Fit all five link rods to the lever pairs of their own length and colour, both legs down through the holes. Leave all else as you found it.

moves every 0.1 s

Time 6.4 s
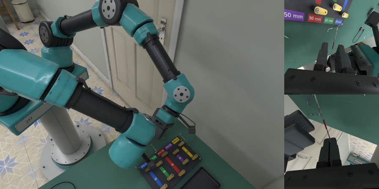C546 R507650346521565573432563463001 L520649338452572450453431445019

R503497502507503494500
R501499501504501497500
hold
hold
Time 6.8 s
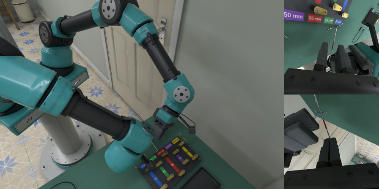C546 R508649346526559577435569469001 L520649338452572450453431445019

hold
L499501498499500499490
L498502496
L497504494
L496506492500501499500
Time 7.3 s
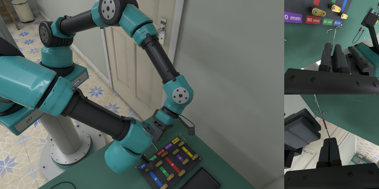C546 R508649346526559577435569469001 L519650336453572449452431446008

L496506493
L497504496
L498503498
L499502499
